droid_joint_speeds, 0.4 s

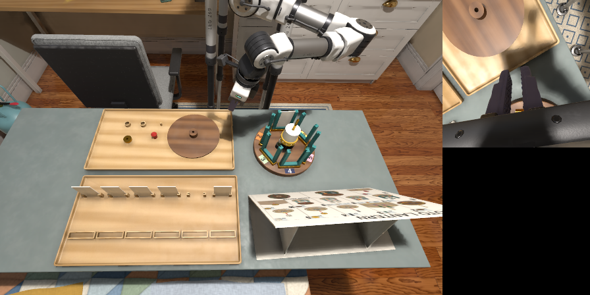R joints -85 81 84 141 81 90 39, 531 28 959, -2 -25 -97, -100 8 0, 14. Torso joints 680. Base. Camera 1020 92 1509, -50 -10 -86, -23 97 2

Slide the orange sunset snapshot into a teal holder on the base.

[0.01, 0.00, 0.00, 0.00, 0.00, 0.00, -0.01, 0.87, 0.000, 0.000, 0.000, -0.047]
